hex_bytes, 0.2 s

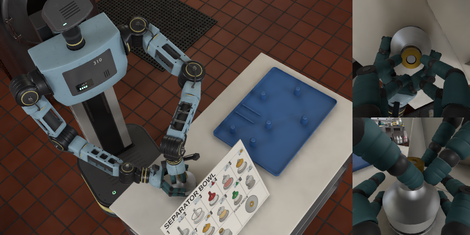R -115 1572 762, 98 17 -10, -10 0 -100, 84, tips 19 -50 131, 19 50 131, -19 52 131, -19 -53 131. L -134 1521 758, 0 100 0, 19 0 -98, 26, tips 19 21 130, 19 -21 131, -19 -9 128, -19 8 128. Base. Camera 1627, -8 83 56, 100 9 0

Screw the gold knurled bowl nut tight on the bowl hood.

8008008008008008003F28008008008008008008008008008008008008037FD803800800800E6B8007E97FE80083C7F380081C7EE8007D07EC800800800
